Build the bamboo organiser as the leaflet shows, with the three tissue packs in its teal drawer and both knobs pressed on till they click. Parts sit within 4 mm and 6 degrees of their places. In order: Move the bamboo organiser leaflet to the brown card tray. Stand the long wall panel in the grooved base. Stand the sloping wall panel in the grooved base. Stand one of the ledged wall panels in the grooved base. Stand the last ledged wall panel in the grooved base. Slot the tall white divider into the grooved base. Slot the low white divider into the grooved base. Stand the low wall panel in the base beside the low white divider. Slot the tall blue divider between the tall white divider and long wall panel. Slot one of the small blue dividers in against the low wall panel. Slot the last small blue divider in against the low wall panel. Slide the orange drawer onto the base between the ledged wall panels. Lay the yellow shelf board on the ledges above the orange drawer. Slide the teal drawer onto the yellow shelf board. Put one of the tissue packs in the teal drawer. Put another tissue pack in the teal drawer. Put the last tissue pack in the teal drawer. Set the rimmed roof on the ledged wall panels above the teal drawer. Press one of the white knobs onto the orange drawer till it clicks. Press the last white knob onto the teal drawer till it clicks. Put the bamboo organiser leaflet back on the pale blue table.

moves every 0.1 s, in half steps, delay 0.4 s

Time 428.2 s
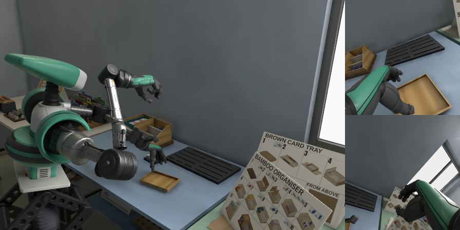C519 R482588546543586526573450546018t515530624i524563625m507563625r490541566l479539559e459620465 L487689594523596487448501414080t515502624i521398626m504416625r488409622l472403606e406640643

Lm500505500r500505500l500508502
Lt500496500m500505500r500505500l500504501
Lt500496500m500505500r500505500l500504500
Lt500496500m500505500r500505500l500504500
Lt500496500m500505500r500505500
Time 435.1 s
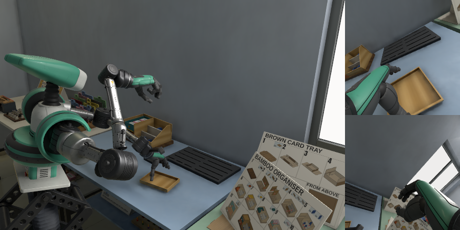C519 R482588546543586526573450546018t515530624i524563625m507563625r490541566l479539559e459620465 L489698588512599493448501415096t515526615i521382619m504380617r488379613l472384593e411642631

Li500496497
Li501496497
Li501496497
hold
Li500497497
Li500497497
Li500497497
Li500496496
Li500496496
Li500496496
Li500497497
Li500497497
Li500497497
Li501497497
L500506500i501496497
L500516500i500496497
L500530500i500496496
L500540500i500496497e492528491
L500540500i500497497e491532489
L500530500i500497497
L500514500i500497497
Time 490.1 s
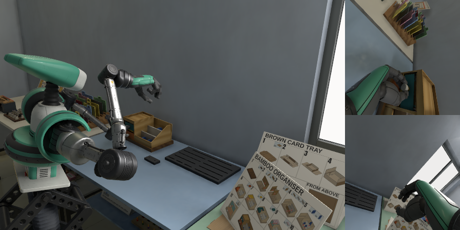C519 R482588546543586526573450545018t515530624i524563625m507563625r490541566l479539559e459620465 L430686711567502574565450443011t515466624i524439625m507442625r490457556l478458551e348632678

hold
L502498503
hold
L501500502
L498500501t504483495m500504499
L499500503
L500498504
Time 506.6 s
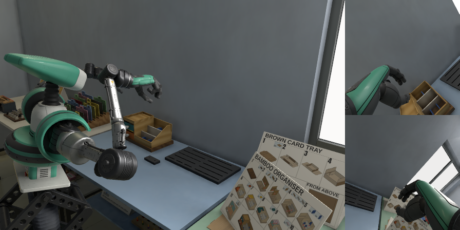C519 R483588545543586526573450546018t515530624i524563625m507563625r490541566l479539559e460620464 L434612675543587526426550455030t515476625i523430625m507430626r490459566l479461560e321618674

B510447500
B511440500
B512435500
B512431500
L501498494 B513429499
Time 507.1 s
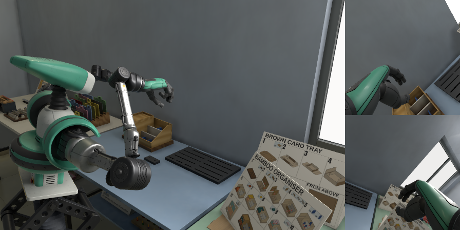C519 R496588531543586526573450546018t515530624i524563625m507563625r490541566l479539559e471620451 L448612660543587526426550455030t515476625i523430625m507430626r490459566l479461560e332618661

B513427499
B513426500
B513426500
B513427500
B513429500
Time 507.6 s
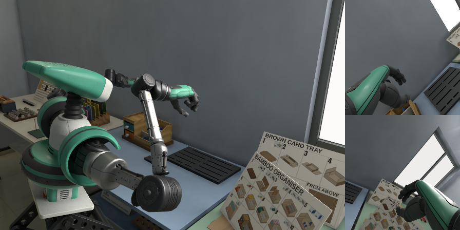C519 R519588504543586526573450545018t515530624i524563625m507563625r490541566l479539559e493620426 L471612634543587526426550455030t515476625i523430625m507430626r490459566l479461560e354618636

B512432500
B512436499
B511441500
B510447500
B508454500
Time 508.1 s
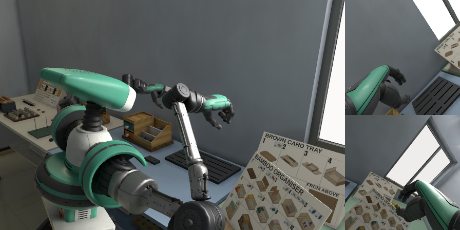C519 R544588476543586526574450545018t515530624i524563625m507563625r490541566l479539559e518620398 L495612606543587526426550455030t515476625i523430625m507430626r490459566l479461560e379618608

B507461499
B505469500
B504477500
B502486500
hold
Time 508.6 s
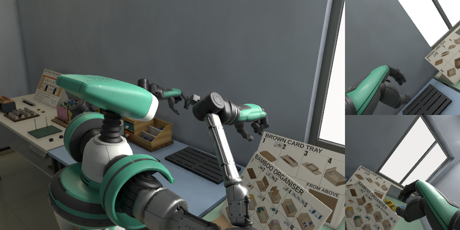C519 R562588455543586526574450545018t515530624i524563625m507563625r490541566l479539559e537620376 L514612585543587526426550455030t515476625i523430625m507430626r490459566l479461560e399618587

hold
hold
hold
hold
hold
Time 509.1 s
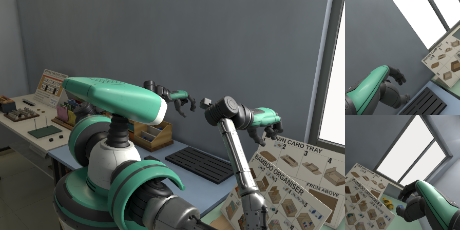C519 R568588449543586526574450545018t515530624i524563625m507563625r490541566l479539559e544620368 L520612578543587526426550455030t515476625i523430625m507430626r490459566l479461560e406618579

hold
hold
R506506510498502504500t500497500i500503500m500503500
R518516517496502509500
R535530533493504519500
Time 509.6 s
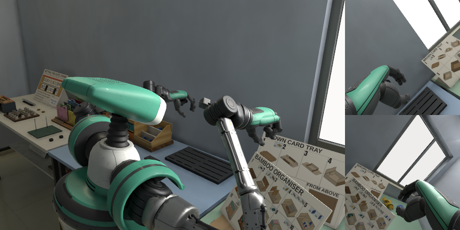C519 R567588449543586526574450545018t515530624i524563625m507563625r490541566l479539559e544620368 L519612578543587526426550455030t515476625i523430625m507430626r490459566l479461560e406618579

R547542546490506525500e536498553
R558554563484508531500e541492566
R566564572482510535500e538488568
R571568576481510538500e537488578
R573568575484510538500e532490581
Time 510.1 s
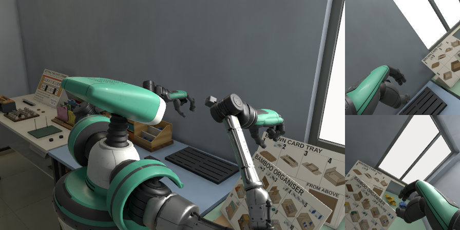C519 R572592454535591522579458545024t515527624i524566625m507566625r490541566l479539559e547620372 L519612578543587526426550455030t515476625i523430625m507430626r490459566l479461560e406618579

R573570575484510538500e526486580
R574570574483512537500e522486585
R574568574483512537500e518488597
R573570572483510537500e513492607
R571570571485510536500
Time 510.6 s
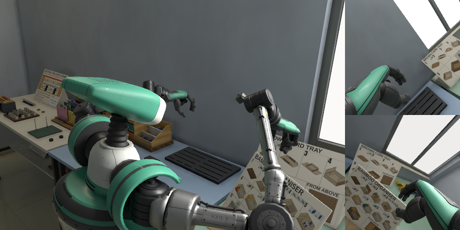C519 R587609471505600505590493543024t515527624i524566625m507566625r490541566l479539559e557618391 L519612579543587526426550455030t515476625i523430625m507430626r490459566l479461560e406618579

R567570566485510533500
R554562553488508526500
R539550539491506520500
R524534523497504511500
R512522511499502503500
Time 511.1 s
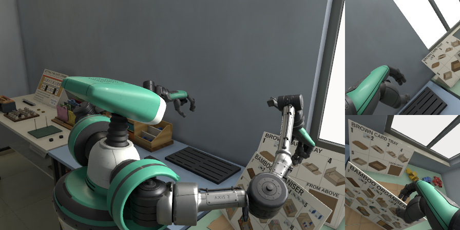C519 R604626489471595491590530533024t515527624i524566625m507566625r490541566l479539559e561614416 L519612579543587526426550455030t515476625i523430625m507430626r490459566l479461560e406618579

R506510501500500500500
hold
hold
hold
hold
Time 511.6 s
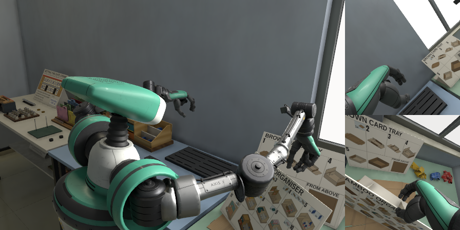C519 R611636496459590487586543527024t515527624i524566625m507566625r490541566l479539559e558611436 L519612579543587526426550455030t515476625i523430625m507430626r490459566l479461560e406618579

E492501
E469501
E435502
E401503
E378503
E372504
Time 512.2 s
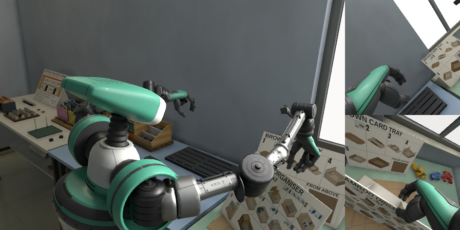C519 R611636496459590487586544527024t515527624i524566625m507566625r490541566l479539559e558611436 L519612579543587526426550455030t515476625i523430625m507430626r490459566l479461560e405618579

E383503
E411502
hold
hold
hold
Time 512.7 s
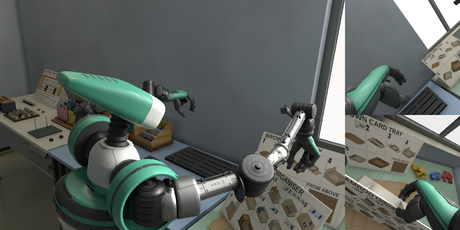C519 R611636496459590487586544527024t515527624i524566625m507566625r490541566l479539559e558611436 L519612579543587526426550455030t515476625i523430625m507430626r490459566l479461560e405618579

hold
hold
hold
hold
R494506499e507518489 Le509516504
